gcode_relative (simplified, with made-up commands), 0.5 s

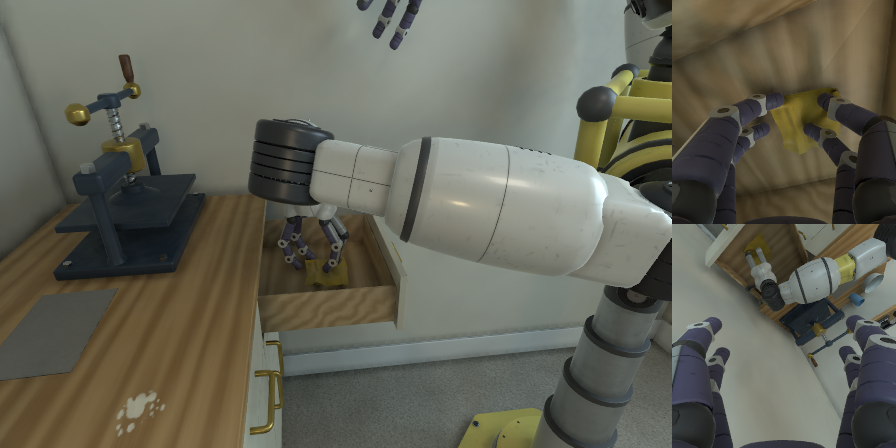R 653 87 1361, 39 42 -82, -20 91 36, 202, tips 29 -117 235, 29 116 235, -29 116 235, -29 -116 235. L 770 207 704, -4 3 -100, -90 -44 2, 54, tips 29 67 235, 29 -12 234, -29 -38 234, -29 50 234. Camera 82 949 1350, 56 -69 -46, -78 -62 -1

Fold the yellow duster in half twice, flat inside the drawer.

T1 G91 G1 X0.0 Y0.1 Z0.0
T2 G91 G1 X-0.4 Y-1.3 Z2.4 A3.8 B2.1 C1.1 S57.0
